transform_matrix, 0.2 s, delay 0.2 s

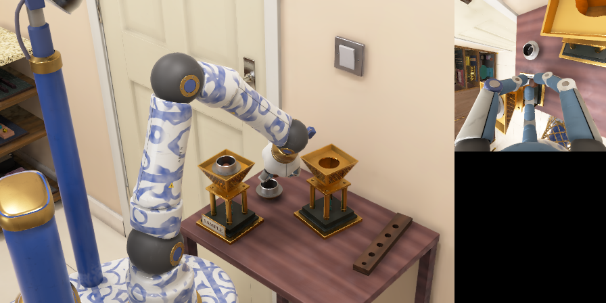R 433 240 175, 13 62 -77, -13 -76 -64, 14, tips 0 -14 146, 14 7 146, -15 7 146. Camera -175 -1080 1171, 29 79 -54, 92 -38 -5
matrix: 0.983 -0.128 0.135 0.433 -0.184 -0.760 0.623 0.240 0.023 -0.637 -0.770 0.175; gripper: 0.014; thumb: 0.000 -0.014 0.146; index: 0.014 0.007 0.146; middle: -0.015 0.007 0.146

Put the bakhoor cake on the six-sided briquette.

matrix: 0.995 -0.071 0.069 0.457 -0.094 -0.904 0.418 0.299 0.033 -0.423 -0.906 0.203; gripper: 0.011; index: 0.011 0.007 0.145; middle: -0.012 0.007 0.145
